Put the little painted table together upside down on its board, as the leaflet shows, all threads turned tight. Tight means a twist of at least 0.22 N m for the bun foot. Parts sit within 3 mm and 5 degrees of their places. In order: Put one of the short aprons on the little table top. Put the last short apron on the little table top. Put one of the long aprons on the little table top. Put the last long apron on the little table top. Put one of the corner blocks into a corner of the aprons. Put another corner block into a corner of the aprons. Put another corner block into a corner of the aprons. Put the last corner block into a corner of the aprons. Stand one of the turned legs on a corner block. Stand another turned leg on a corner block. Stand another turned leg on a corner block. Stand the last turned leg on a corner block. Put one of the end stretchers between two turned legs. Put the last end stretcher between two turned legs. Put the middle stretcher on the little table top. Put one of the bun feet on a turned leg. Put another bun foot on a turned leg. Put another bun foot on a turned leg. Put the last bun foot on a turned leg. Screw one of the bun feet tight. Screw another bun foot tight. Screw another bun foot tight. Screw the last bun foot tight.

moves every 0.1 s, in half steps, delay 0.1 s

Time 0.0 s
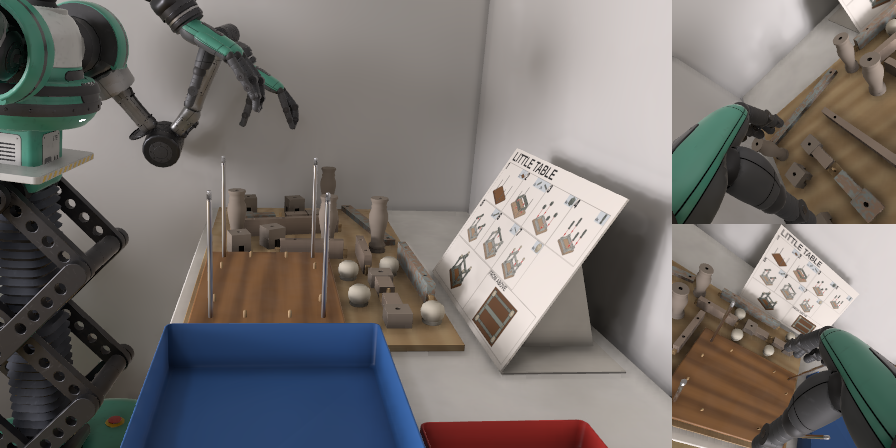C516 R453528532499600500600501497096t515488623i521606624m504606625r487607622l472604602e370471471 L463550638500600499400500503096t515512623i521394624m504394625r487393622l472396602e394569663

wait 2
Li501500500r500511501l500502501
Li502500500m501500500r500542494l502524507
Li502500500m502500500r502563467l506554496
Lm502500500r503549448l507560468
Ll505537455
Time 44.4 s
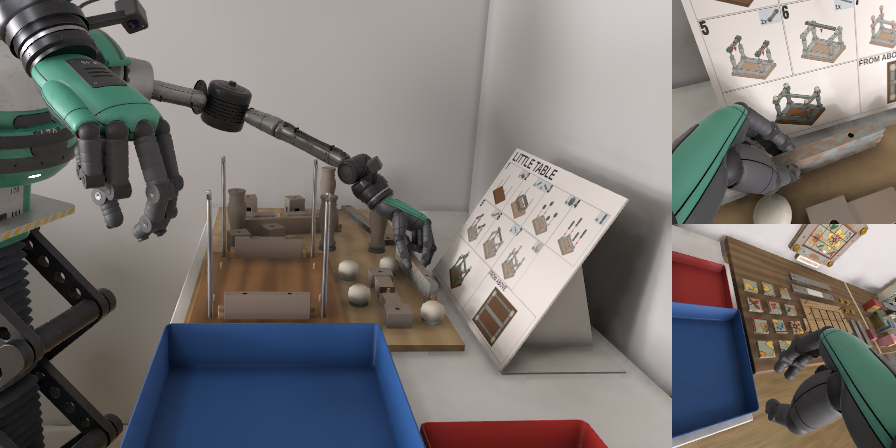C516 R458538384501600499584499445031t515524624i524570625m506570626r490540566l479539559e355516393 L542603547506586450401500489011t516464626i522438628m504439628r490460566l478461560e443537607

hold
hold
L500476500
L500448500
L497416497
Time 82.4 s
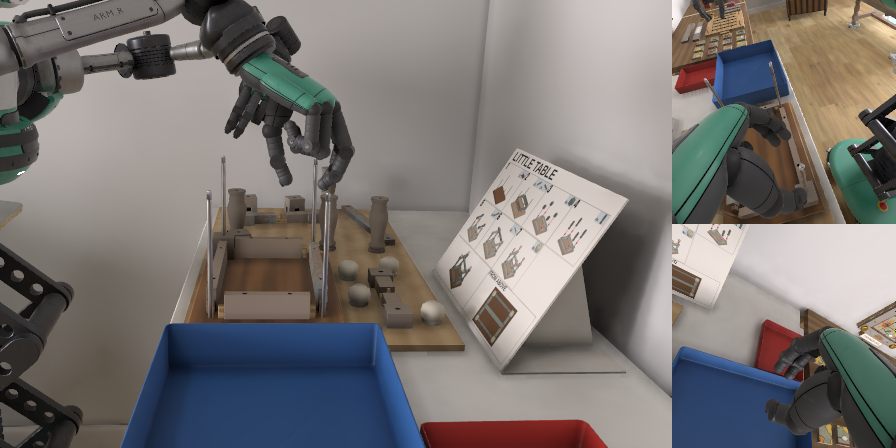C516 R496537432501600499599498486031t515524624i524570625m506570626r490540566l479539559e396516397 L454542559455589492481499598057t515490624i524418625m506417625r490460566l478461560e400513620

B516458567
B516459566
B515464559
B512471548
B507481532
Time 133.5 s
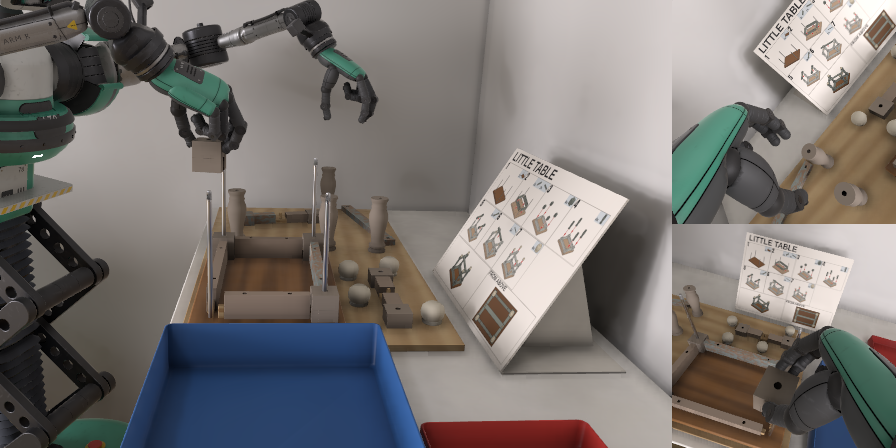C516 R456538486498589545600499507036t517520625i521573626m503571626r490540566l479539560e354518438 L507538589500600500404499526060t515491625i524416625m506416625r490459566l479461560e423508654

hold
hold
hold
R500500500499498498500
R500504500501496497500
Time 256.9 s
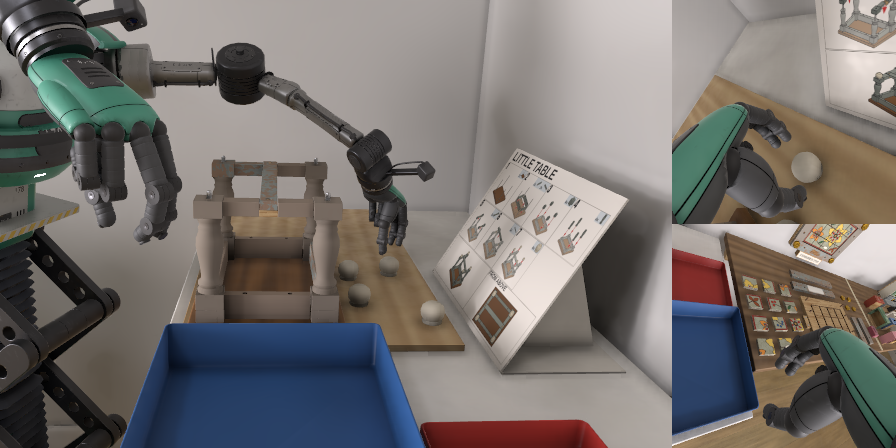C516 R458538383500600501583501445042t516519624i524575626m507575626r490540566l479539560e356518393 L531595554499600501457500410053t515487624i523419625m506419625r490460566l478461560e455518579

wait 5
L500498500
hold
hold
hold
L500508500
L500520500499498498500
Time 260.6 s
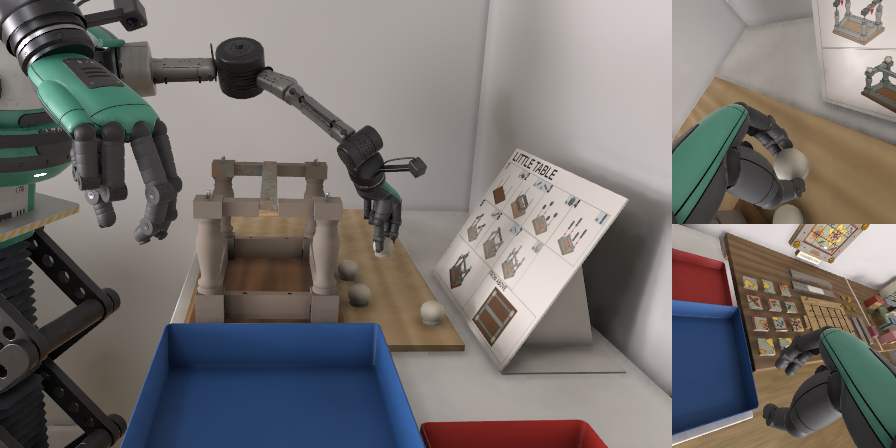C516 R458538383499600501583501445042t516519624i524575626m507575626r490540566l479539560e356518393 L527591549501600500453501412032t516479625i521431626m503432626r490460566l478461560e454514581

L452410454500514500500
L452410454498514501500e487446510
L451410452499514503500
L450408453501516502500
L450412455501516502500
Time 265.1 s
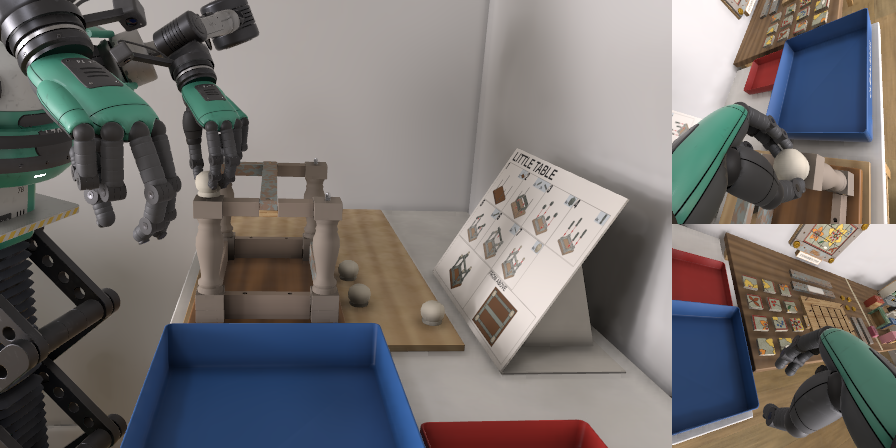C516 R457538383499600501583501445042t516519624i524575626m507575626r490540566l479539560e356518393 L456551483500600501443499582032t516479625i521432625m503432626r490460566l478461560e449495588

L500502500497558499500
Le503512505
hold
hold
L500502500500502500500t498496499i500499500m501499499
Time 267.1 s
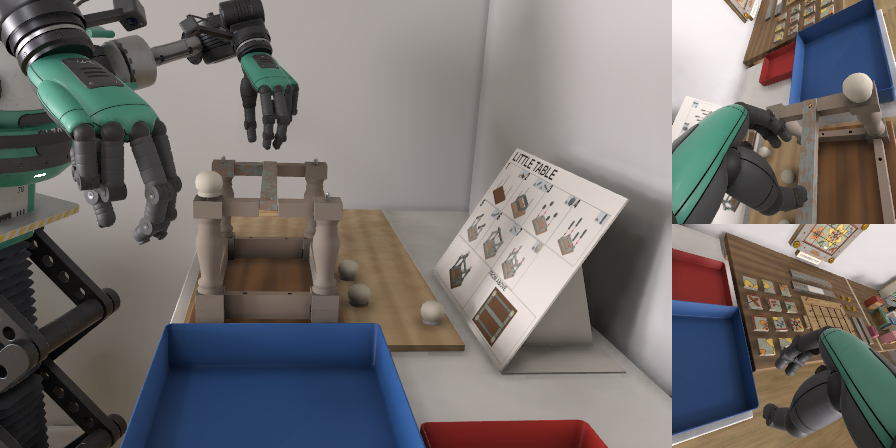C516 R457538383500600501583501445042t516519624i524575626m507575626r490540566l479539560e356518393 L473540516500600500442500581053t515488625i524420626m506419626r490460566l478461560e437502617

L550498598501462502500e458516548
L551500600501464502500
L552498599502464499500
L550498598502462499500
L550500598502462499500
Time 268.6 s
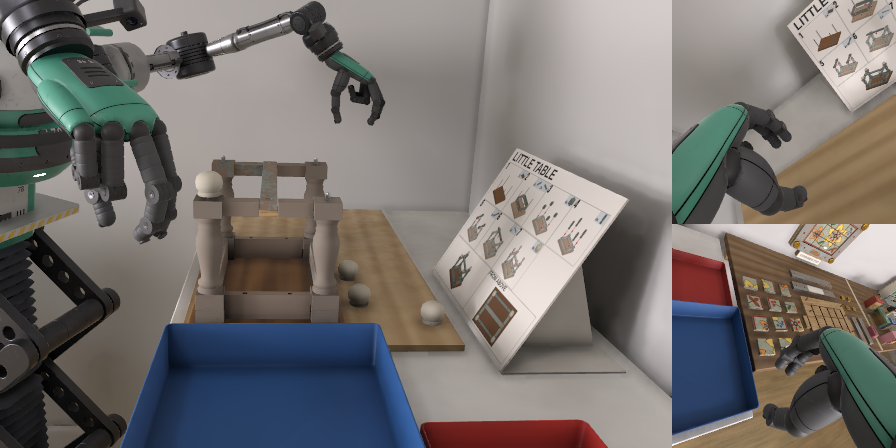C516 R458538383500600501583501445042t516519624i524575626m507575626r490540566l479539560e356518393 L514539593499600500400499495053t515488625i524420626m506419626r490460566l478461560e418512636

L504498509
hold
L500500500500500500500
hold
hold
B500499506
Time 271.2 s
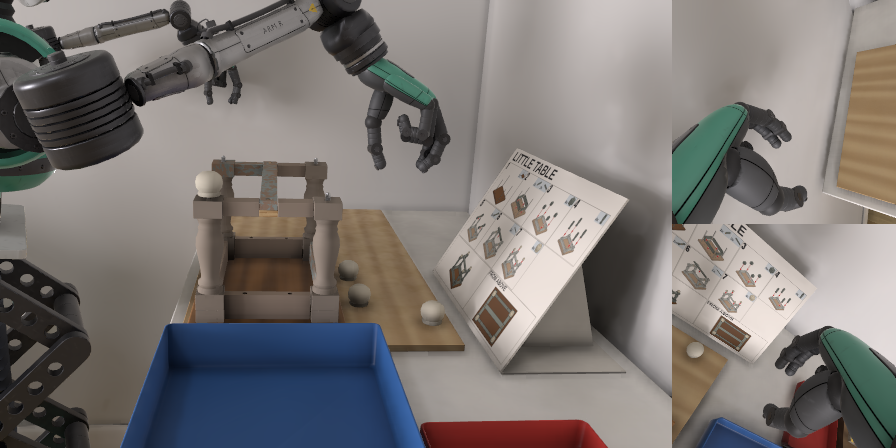C516 R524538465499600500599501511042t516519624i524575626m507575626r490540566l479539560e440518408 L432539665500600500429500430053t515488625i524420626m506419626r490460566l478461560e332512634

hold
R508518512500494500500t499497500i500502499m500502499
R515542528500488500500t499494500i500505499m500506499
R525564544500482500500i500505500m500505500
R532578551500478500500t500497500
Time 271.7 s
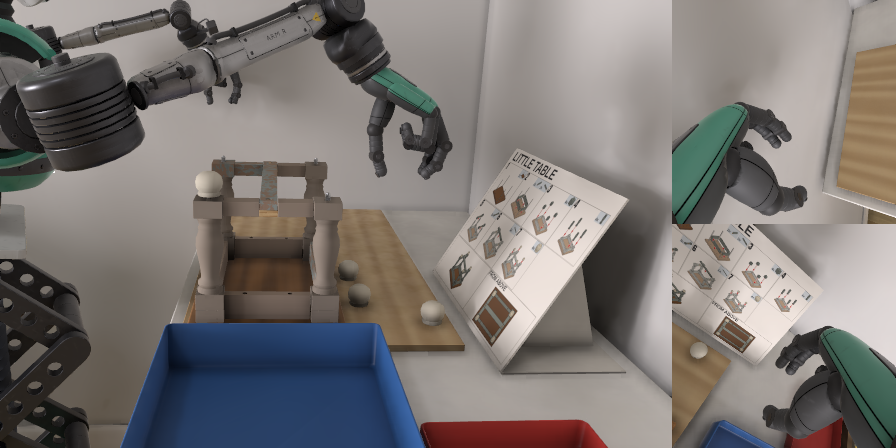C516 R525542468499600500599501515046t515516624i524577625m507578625r490540566l479539560e441519408 L432539665500600500429500430053t515488625i524420626m506419626r490460566l478461560e332512634

R535584557500474500500
R533586557500474500500
R533586557501476497500
R533586557501476497500
R533586557501474497500e529524544
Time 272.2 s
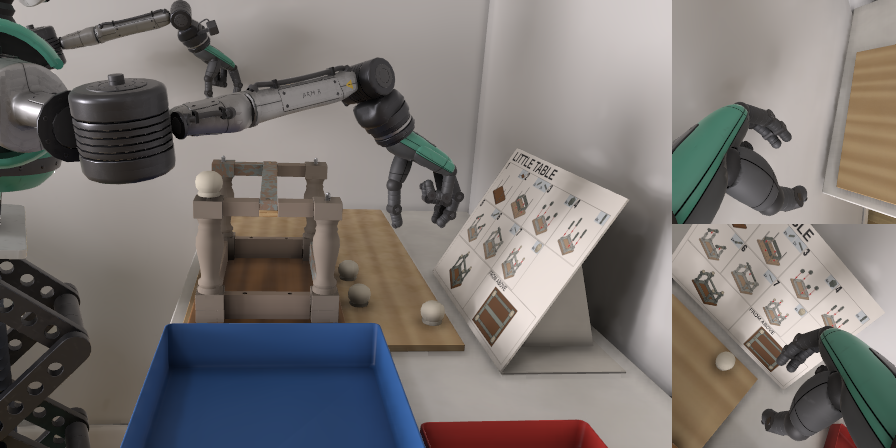C516 R534564482499600500593501536052t515513624i524581626m507581625r490540566l479539560e448524417 L432539665500600500429500430053t515488625i524420626m506419626r490460566l478461560e332512634

R533586557502474499500e531524552
R535586557499476498500
R533584553499478498500
R521570536501484497500
R510552517502492499500
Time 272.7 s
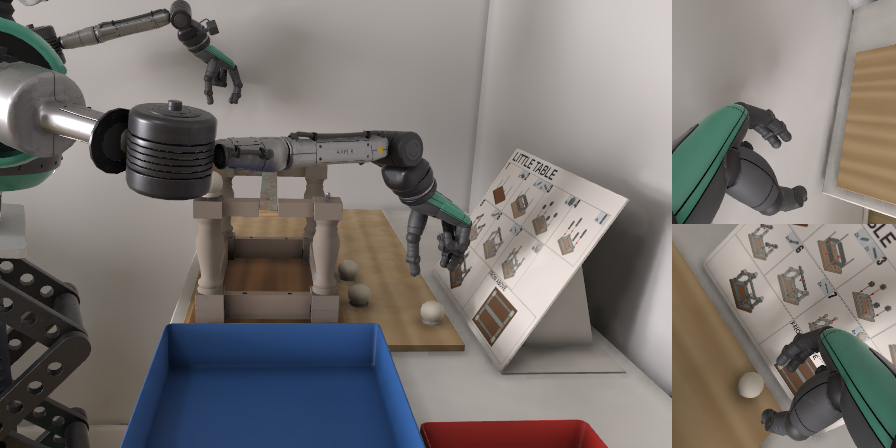C516 R543587497499600500583501556052t515513624i524581626m507581625r490540566l479539560e456532432 L432539665500600500429500430053t515488625i524420626m506419626r490460566l478461560e332512634

R504528505
hold
hold
hold
R500510500
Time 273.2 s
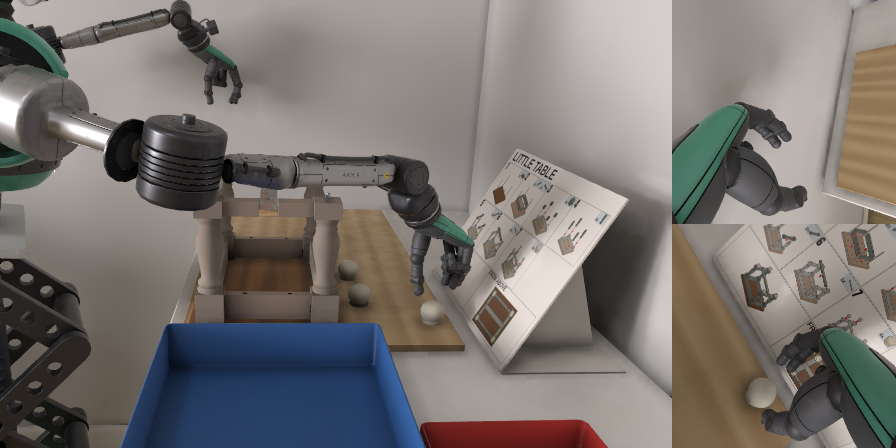C516 R544594499499600500580501559052t515513624i524581626m507581625r490540566l479539560e457535435 L432539665500600500429500430053t515488625i524420626m506419626r490460566l478461560e332512634

R498522501499500498500
R498534501
R498538501
R497536499500498500500
R498528501
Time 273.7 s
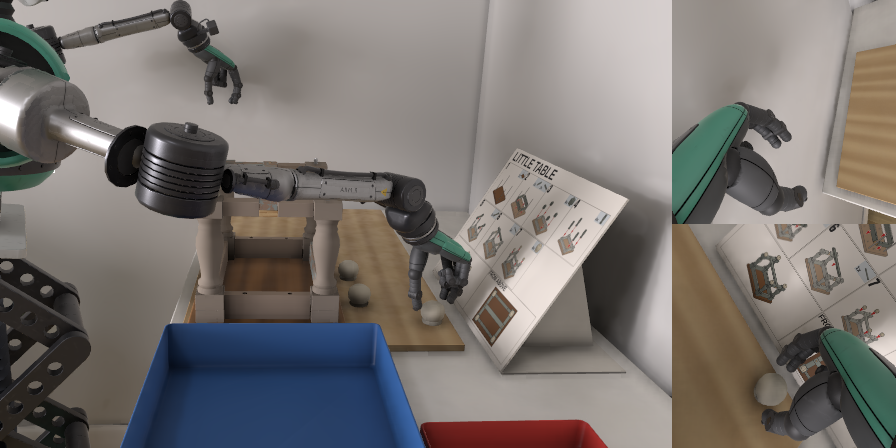C516 R544602499499600500580500559052t515513624i524581626m507581625r490540566l479539560e457538436 L432539665500600500429499430053t515488625i524420626m506419626r490460566l478461560e332512634

R500514500
hold
hold
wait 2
Rt502510500i497493500m497493500
Rt502512500i497491500m497492500
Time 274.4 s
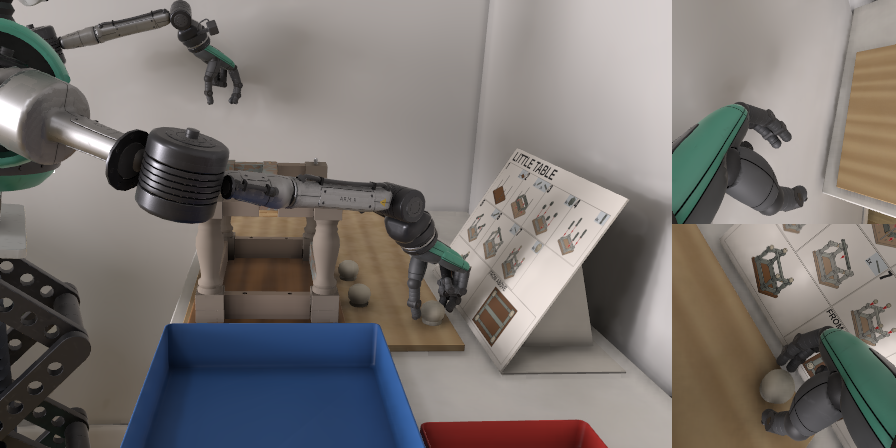C516 R544605499500600500580500560052t515513624i524580626m507580625r490540566l479539560e457539437 L432539665500600500429499430053t515488625i524420626m506419626r490460566l478461560e332512634

Ri498491500m498491500
Ri500494500m500494500
Rt500504500i500491499m500496500
Rt500507500i500490499m500494499
Rt500509499m500493499
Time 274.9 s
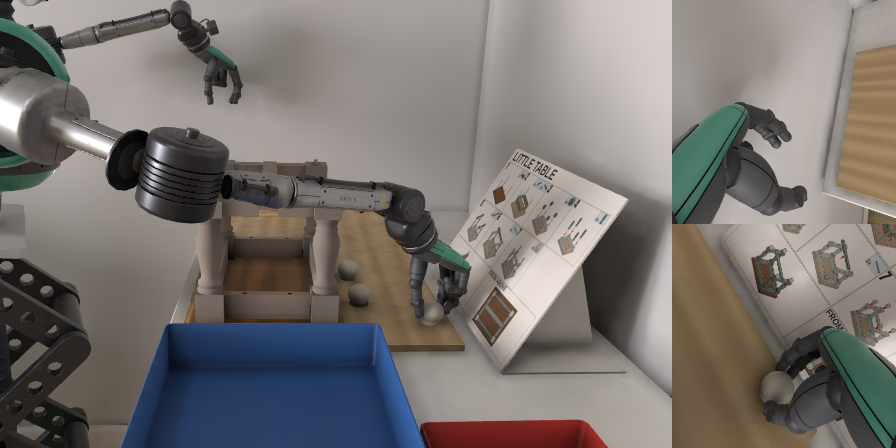C516 R544605500500600500580500560034t516521625i521571626m504570626r490540566l479539560e457539437 L432539665500600500429499430053t515488625i524420626m506419626r490460566l478461560e332512634

Rt500513498m500492498
Rt501516497m501493498
Rt500517496m501493497
hold
hold
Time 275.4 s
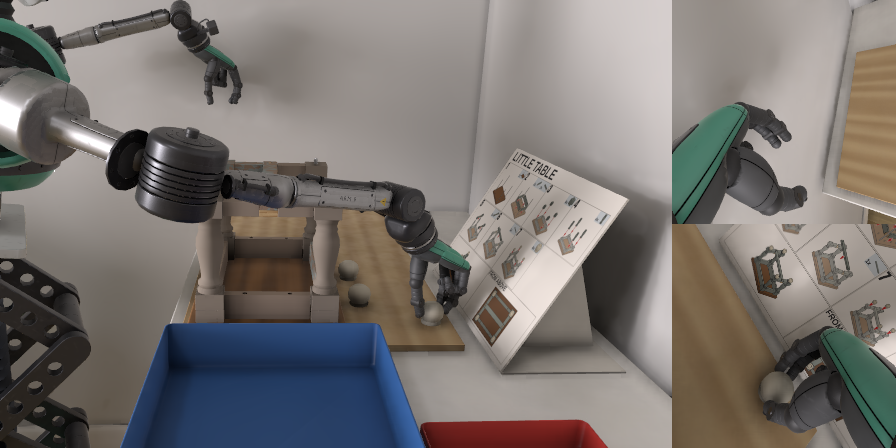C516 R544604499500600500580500560032t517522625i522570626m504569626r490540566l479539560e457539437 L432539665500600500429499430053t515488625i524420626m506419626r490460566l478461560e332512634

R500476500
R500446500e503474488
R500412500
R498394501
R498384501
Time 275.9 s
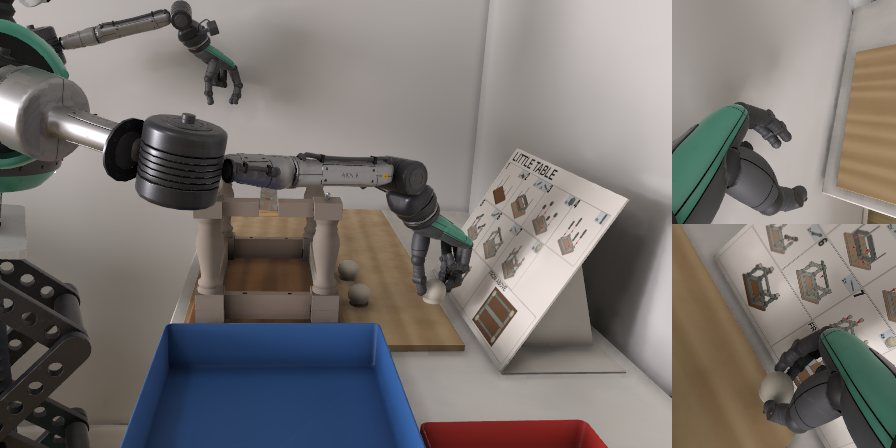C516 R544592499500600500580500560032t516522625i522570626m504569626r490540566l479539560e457535434 L432539665499600500429499430053t515488625i524420626m506419626r490460566l478461560e332513634

R498384501
R496386500
R488388497e501458493
R467396491e491462476
R442408485e481470458
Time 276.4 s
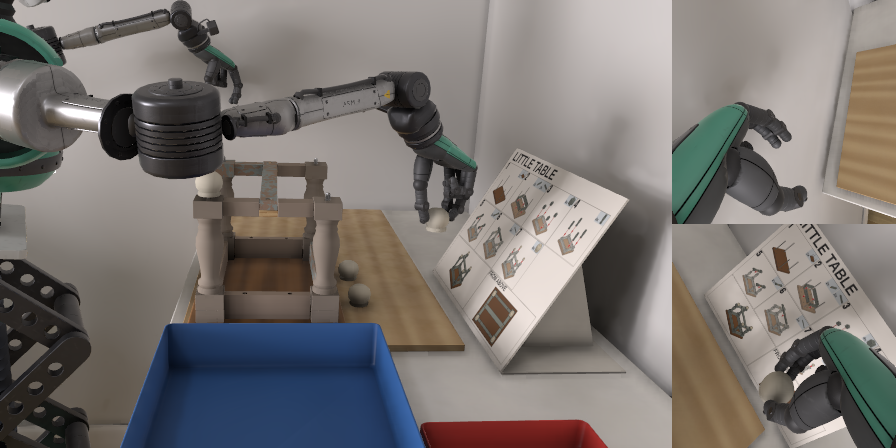C516 R542561499500600500580500560032t516522625i522570626m504569626r490540566l479539560e457525432 L432539665499600500429499430053t515488625i524420626m506419626r490460566l478461560e332512634

R420432480e469478442
R404452474
R394468472501500502500
R391474473
R391478473
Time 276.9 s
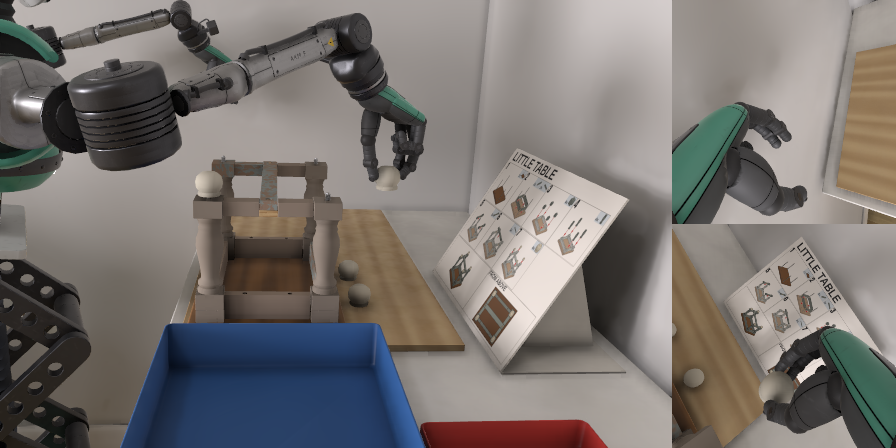C516 R519547493501600500580499560032t516522625i522570626m504569626r490540566l479539560e448520416 L432539665500600500429499430053t515488625i524420626m506419626r490460566l478461560e332512634

R395480473
R423498481
R456518490
R483518497
hold
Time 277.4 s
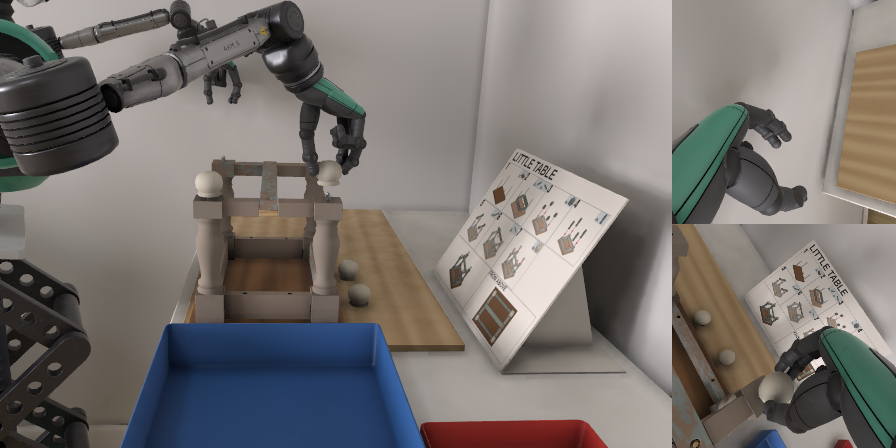C516 R499546488500600500580500560032t516522625i522570626m504569626r490540566l479539560e435519404 L432539665500600500429500430053t515488625i524420626m506419626r490460566l478461560e332512634

hold
R500500500
hold
R502504499
R504508500499500503500
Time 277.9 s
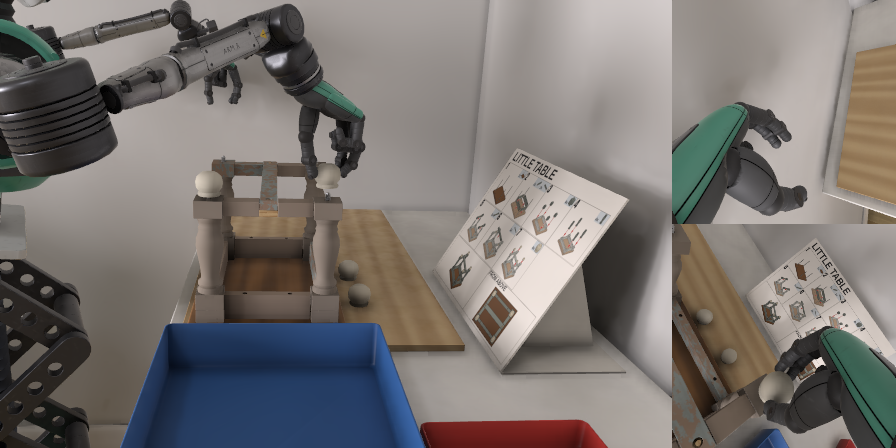C516 R499546488500600500580500560032t516522625i522570626m504569626r490540566l479539560e435520404 L432539665500600500429500430053t515488625i524420626m506419626r490460566l478461560e332512634

R503508501
R501508502
R500510500
R500510500
R500510500
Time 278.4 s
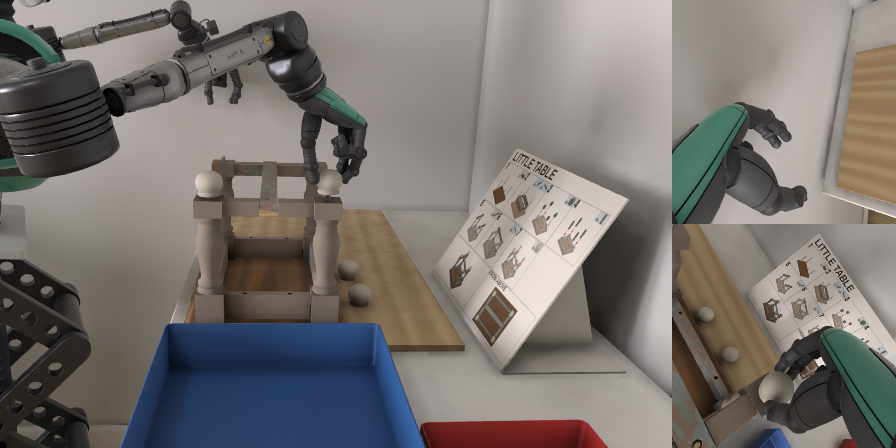C516 R499549488499600500580501560032t516522625i522570626m504569626r490540566l479539560e435520404 L432539665500600500429499430053t515488625i524420626m506419626r490460566l478461560e332512634

R500510500
hold
R500504500
R500504500500500500500
hold
Rt497491499i500508500m500508500
Rt496481498i500510500
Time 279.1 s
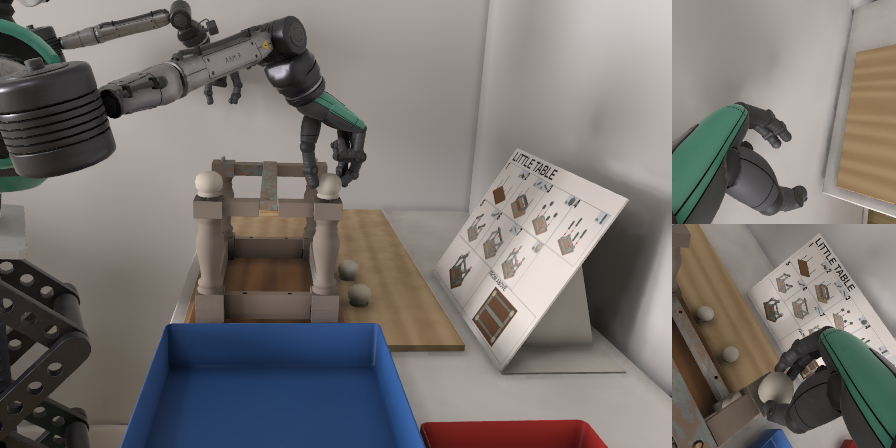C516 R499550488499600500580501560032t516522625i522570626m504569625r490540566l479539560e435520404 L432539665500600500429500430053t515488625i524420626m506419626r490460566l478461560e332512634

Rt496480498i499511500m501507499
Rt498488499i500509500m500509500
Rt499501500i500503499
Rt500507501m499504501
Rt501507501
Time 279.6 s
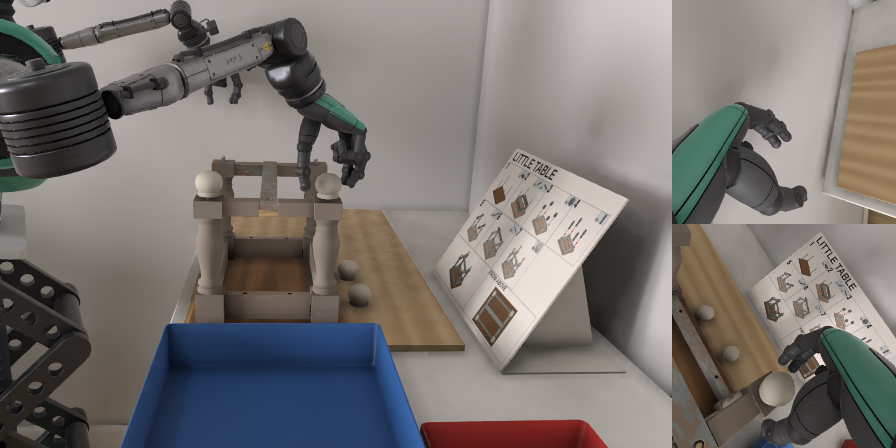C516 R499550488499600500580501560061t512506623i521582626m504582625r490540566l479539560e435520404 L432539665500600500429499430053t515488625i524420626m506419626r490460566l478461560e332512634

Rt501505501
hold
hold
hold
Re498492496
hold
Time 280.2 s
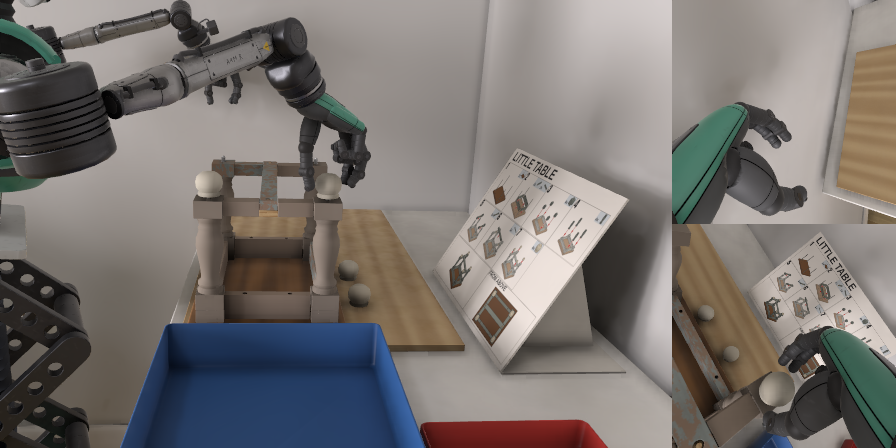C516 R499550488499600500580501560055t513512625i521582625m504582625r490540566l479539560e435520404 L432539665500600500429499430053t515488625i524420626m506419626r490460566l478461560e332512634

hold
hold
hold
R498500501
R498500501
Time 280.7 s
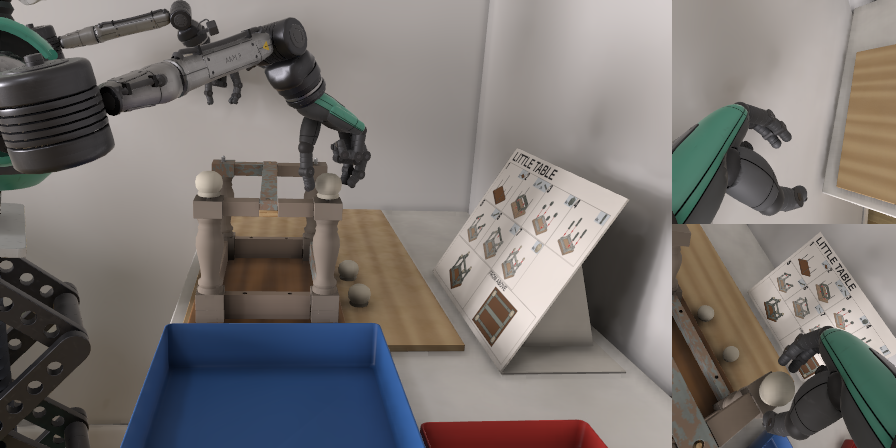C516 R499550488499600500580501560055t513512625i521582625m504582625r490540566l479539560e435519403 L432539665499600500429499430053t515488625i524420626m506419626r490460566l478461560e332512634

hold
hold
R501500502
hold
R498500501
R498500501
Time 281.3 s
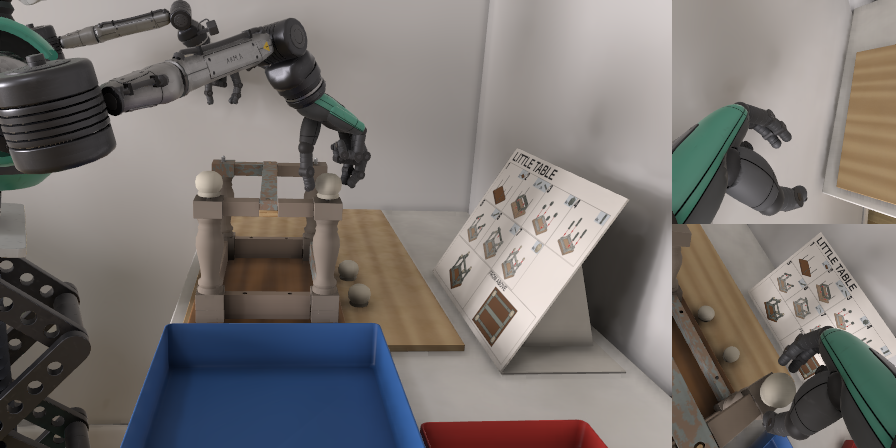C516 R499550489499600500580501560055t513512625i521582625m504582625r490540566l479539560e435519404 L432539665500600500429499430053t515488625i524420626m506419626r490460566l478461560e332512634

hold
hold
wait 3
R500486500t502499500i502500500m503500500
R499470498t502504500i502498500m503498500r500500499l500500499
R501450497t502501500i502499500m502499500r499500500l501500500
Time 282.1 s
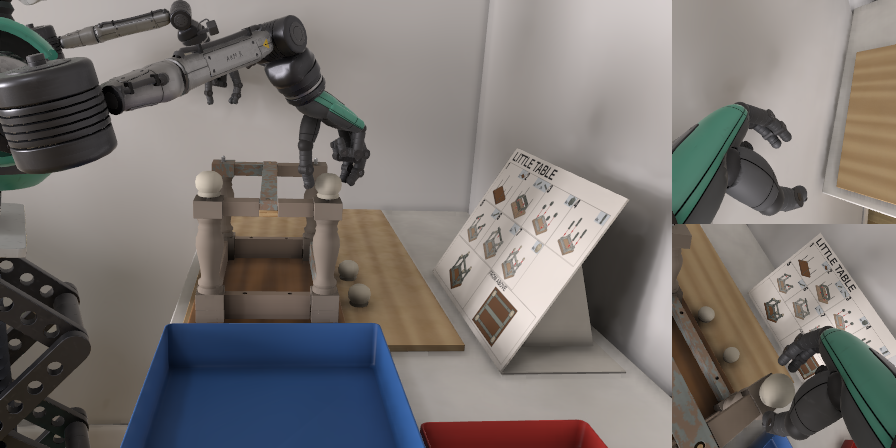C516 R499549489499600500580501560055t514512625i523582625m505582625r490540566l479539560e435519404 L432539665500600500429499430053t515488625i524420626m506419626r490460566l478461560e332512634

R503440501503506501500t501504500i501498500m500497500l500500499
R509454516503528501500t500499500i501500500m500500499l500500501
R515474528500548500500t500499500i500501500m500501500
R519488537498558501500i500501500
R519490537498560501500
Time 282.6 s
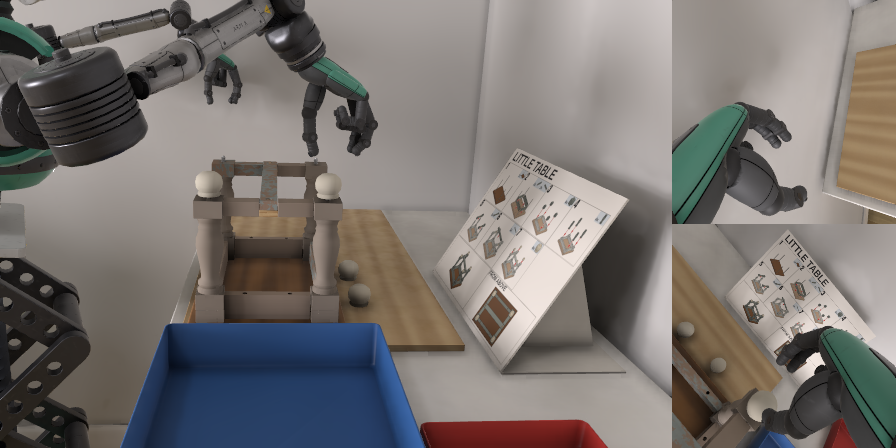C516 R501538492499600501592501539052t515514625i524581625m506581625r490540566l479539560e441517409 L432539665500600500429500430053t515488625i524420626m506419626r490460566l478461560e332512634

R519492537500560500500r501500500e551486562
R519496537500558500500e546480567
R519510535500558500500
R519528535500560500500
R519562535501560502500
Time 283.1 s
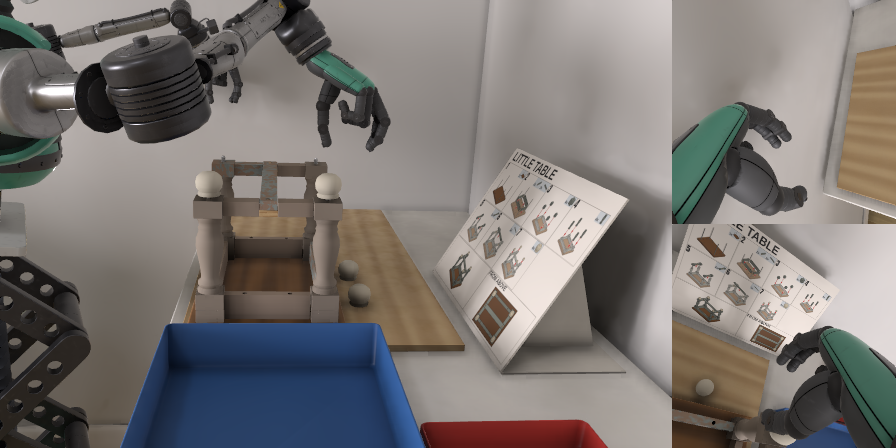C516 R507538502499600501599502485053t515513625i524581625m506581625r490540566l479539560e454514425 L432539665500600500429500430053t515488625i524420626m506419626r490460566l478461560e332511634

R519580537501558502500
R521590536498558501500
R519592537498558501500
R516594535500556500500e518530578
R514594531502550499500e512522569
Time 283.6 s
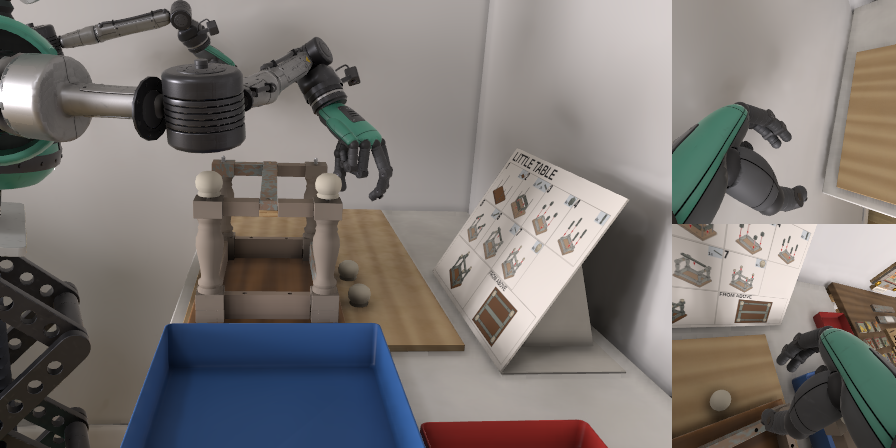C516 R512560512498600501577502436053t515513625i524581625m506581625r491540566l479539560e462520445 L432539665500600500429500430053t515488625i524420626m506419626r490460566l478461560e332512634

R512594521500536500500e506518552
R508590512500522500500e501524535
R502588504e499534516
R500584500502502499500e497536508
R500572500e498528505
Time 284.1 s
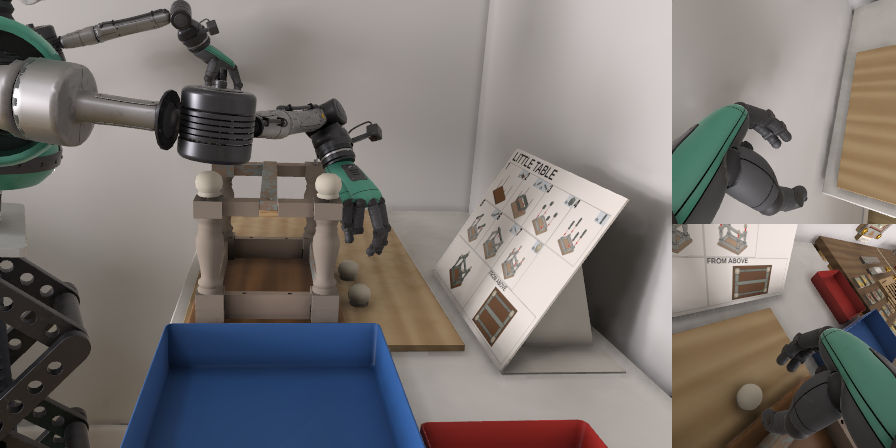C516 R514585516498600501560502420053t515513625i524581625m506581625r491540566l479539560e464527458 L432539665500600500429499430053t515488625i524420626m506419626r490460566l478461560e332512634

R501552502e498518505
R498530501500500500500e497514503
hold
hold
hold
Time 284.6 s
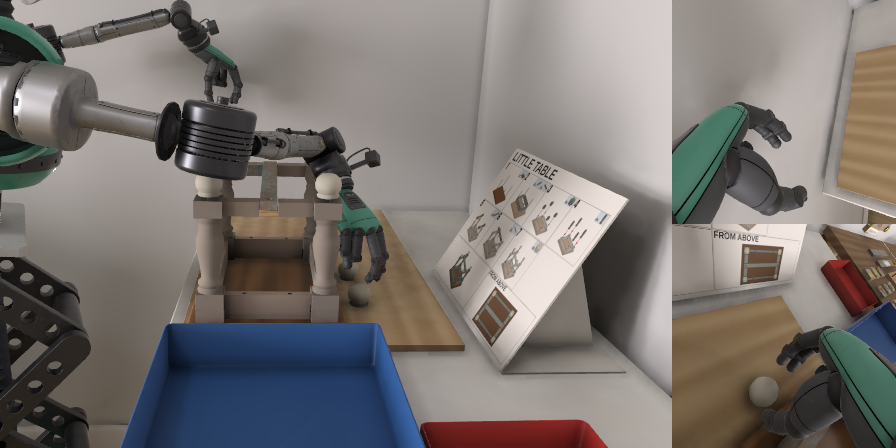C516 R514595516498600502559502420053t515513625i524581625m506581625r491540566l479539560e463532459 L432539665500600500429499430053t515488625i524420626m506419626r490460566l478461560e332512634

R500508500
R501520497500502500500
R501534497
R499540498
R499536498
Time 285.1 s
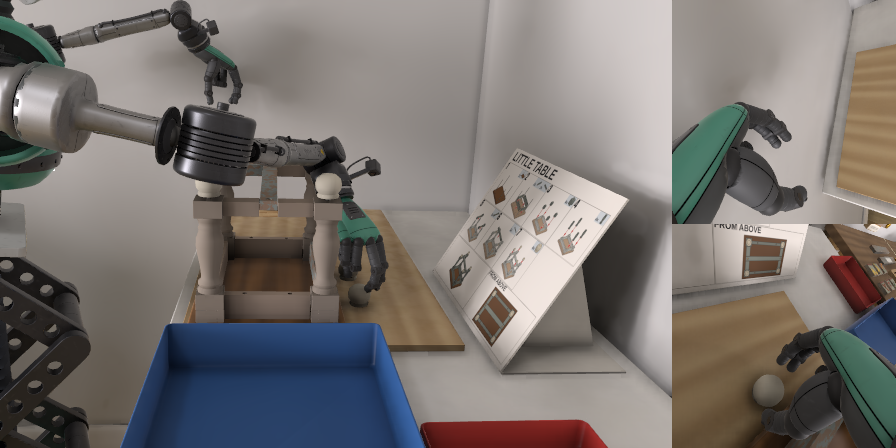C516 R514600516498600502559502419053t515513625i524581625m506581625r491540566l479539560e463534460 L432539665500600500429499430053t515488625i524420626m506419626r490460566l478461560e332512634

R499526498499502498500
R500512500
R500504500
hold
hold
Rt501509500i497493500m498493500
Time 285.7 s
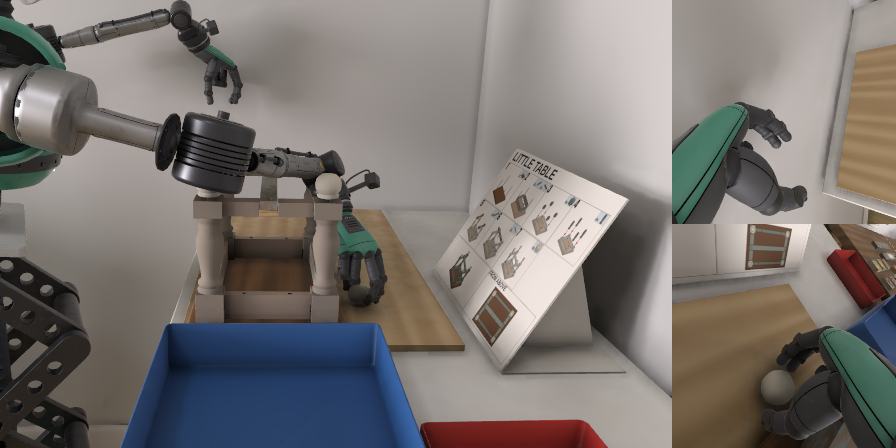C516 R514605515499600501558502419053t515513625i524581625m506581625r491540566l479539560e462537461 L432539665500600500429499430053t515488625i524420626m506419626r490460566l478461560e332512634

Rt502512500i497492500m497491500
Ri498492500m498491500
Rt501505500i499493500m500493500
Rt500504500i500492500m500496500
Rt500506499i500492500m500494499
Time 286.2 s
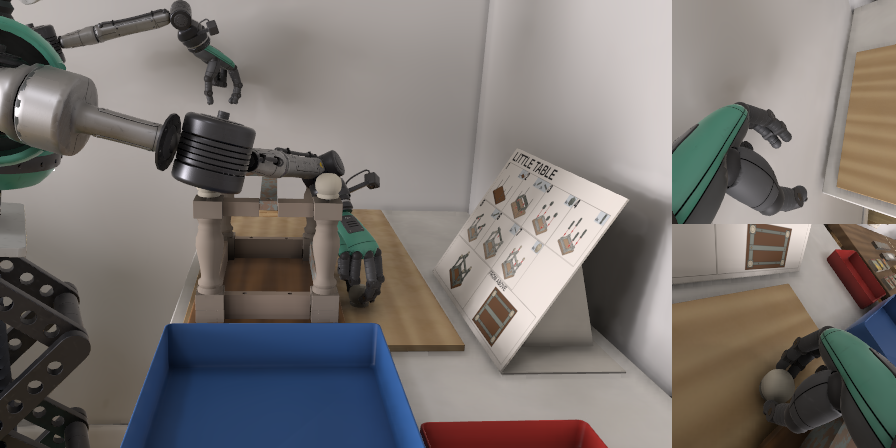C516 R514605515499600501558502419035t516522625i521573626m504571626r491540566l479539560e462537461 L432539665500600500429499430053t515488625i524420626m506419626r490460566l478461560e332512634

Rt501509498i500490499m500493499
Rt501511497i499488498m500493498
Rt501513497i499489497m501493497
Rt501516497i499491498m501495497
hold
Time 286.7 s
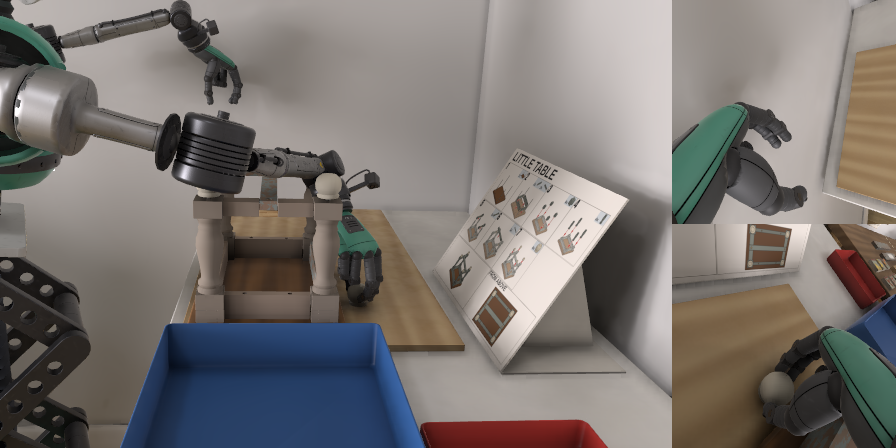C516 R514605515499600501558502419033t516520625i521568626m504567625r491540566l479539560e462537461 L432539665500600500429499430053t515488625i524420626m506419626r490460566l478461560e332512634

hold
R496474502500498500500
R491446504500496500500
R478420515500492500500e508464488
R461408525500488500500e507458490
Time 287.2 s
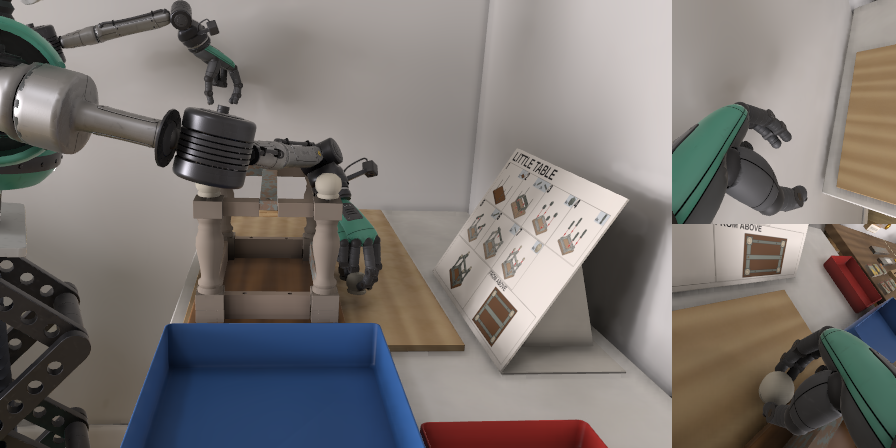C516 R513597516499600501560502420033t516520625i521569626m504568625r491540566l479539560e462535459 L432539665499600500429499430053t515488625i524420626m506419626r490460566l478461560e332512634

R452400529500484500500e506460493
R452398529501484502500e505450496
R452400531499484503500e503430503
R452398531498484501500e501414511
R451400532500484500500e493402510
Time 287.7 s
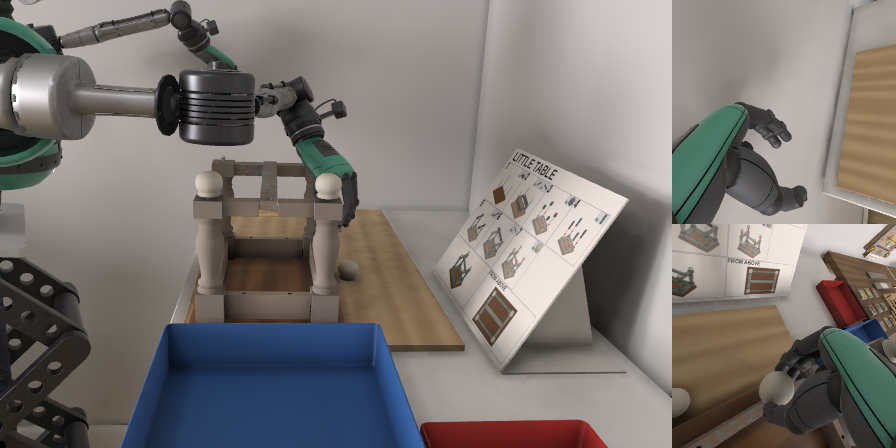C516 R501571524499600501570501429033t516520625i521569626m504568625r491540566l479539560e464522458 L432539665499600500429499430053t515488625i524420626m506419626r490460566l478461560e332512634

R450400530501484502500e487402510
R452398529501482502500e479402512 Le500502500
R451402532501482502500e472402515
R442410536500480500500e465406520
R432422543500476500500e459410526
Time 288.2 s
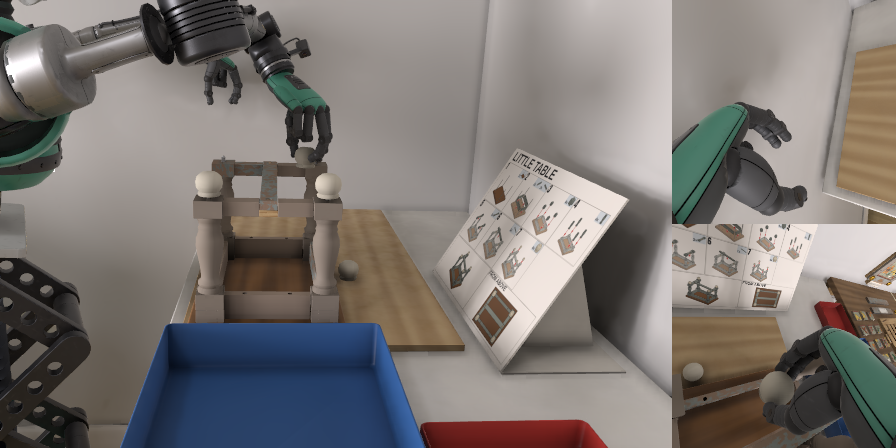C516 R488545532499600501581502441033t516521625i521569626m504568625r491540566l479539560e460496461 L432539665499600500429499430053t515488625i524420626m506419626r490460566l478461560e332512634

R417448549498472501500e462428527
R409470555501470502500e473456532
R405496557501468502500e485482535
R407516556501468502500e491494542
R407526556500468500500e491500548
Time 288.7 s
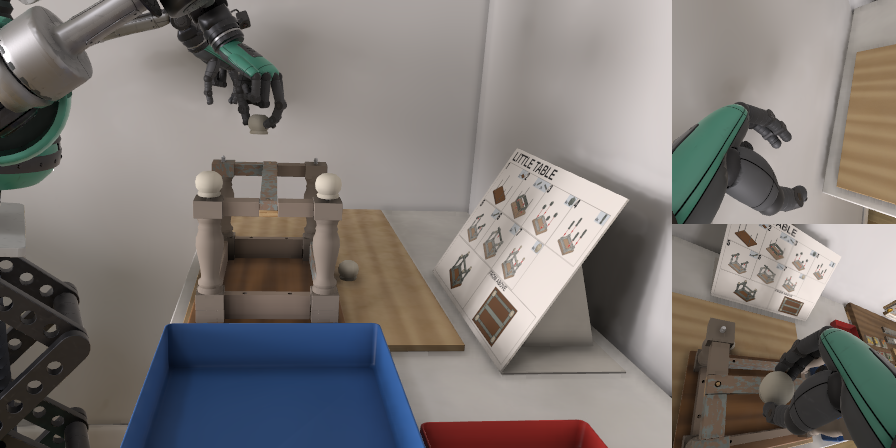C516 R465537546498600500594502465033t516521625i521569626m504568625r491540566l479539560e452480468 L432540665499600500429499430053t515488625i524420626m506419626r490460566l478461560e332512634

R411530554500470500500e490500549
R436536538501478502500
R465534520501488502500
R487522506
R498508501
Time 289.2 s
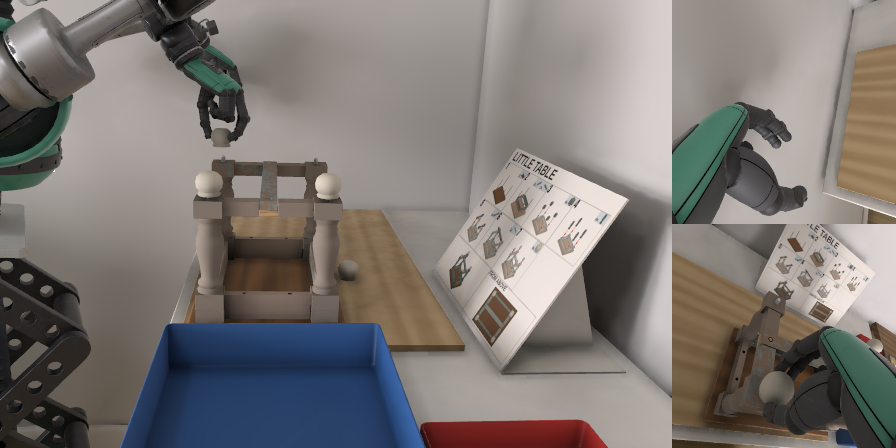C516 R448545556498600500599502483033t516521625i521569626m504568625r491540566l479539560e450481479 L432539665500600500429499430053t515488625i524420626m506419626r490460566l478461560e332512634

hold
hold
R504506498501500497500
R507512497500500496500
R507514497
